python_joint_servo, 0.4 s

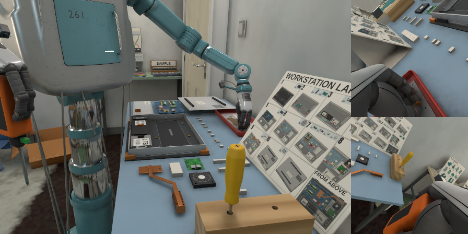R joints 11 85 -39 139 32 -49 55, 336 -295 227, 2 0 -100, 97 26 2, 36, tips 15 19 124, 20 70 125, 4 71 125. L joints 26 49 -36 50 95 -50 -71, 423 463 19, -10 6 -99, -75 65 12, 3, tips 15 -37 124, 24 -54 125, 7 -55 125. Torso joints 465. Base. Camera 832 -413 348, -63 72 -30, 75 66 0
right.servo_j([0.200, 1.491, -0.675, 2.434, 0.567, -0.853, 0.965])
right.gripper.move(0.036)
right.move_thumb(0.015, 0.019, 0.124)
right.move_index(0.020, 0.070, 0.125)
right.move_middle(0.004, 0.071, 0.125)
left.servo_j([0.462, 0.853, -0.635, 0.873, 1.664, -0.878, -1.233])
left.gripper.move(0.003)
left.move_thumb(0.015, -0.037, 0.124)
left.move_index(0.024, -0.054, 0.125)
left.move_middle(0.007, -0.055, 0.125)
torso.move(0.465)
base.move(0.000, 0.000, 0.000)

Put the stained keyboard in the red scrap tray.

right.servo_j([0.202, 1.491, -0.674, 2.436, 0.570, -0.856, 0.964])
right.gripper.move(0.021)
right.move_thumb(0.017, 0.048, 0.116)
right.move_index(0.019, 0.051, 0.119)
right.move_middle(0.004, 0.061, 0.122)
left.servo_j([0.463, 0.852, -0.635, 0.870, 1.664, -0.877, -1.235])
left.gripper.move(0.027)
left.move_thumb(0.015, -0.027, 0.124)
left.move_index(0.023, -0.073, 0.125)
left.move_middle(0.007, -0.066, 0.125)
